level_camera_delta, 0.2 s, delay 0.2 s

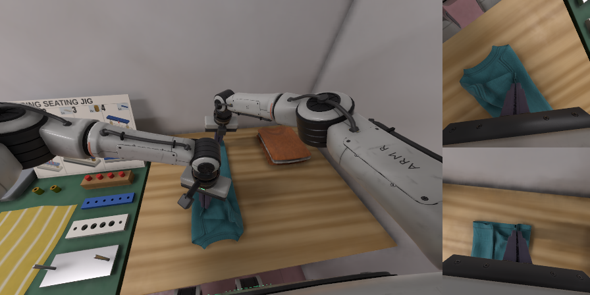R -19 500 510, -13 97 19, 99 11 13, 3. L -54 497 215, -8 100 2, -95 -9 30, 3. Base. Head -7 46. Camera 1287, 0 72 70, 100 0 0

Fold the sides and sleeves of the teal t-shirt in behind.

R499502500500500500502 L499501505500502500501
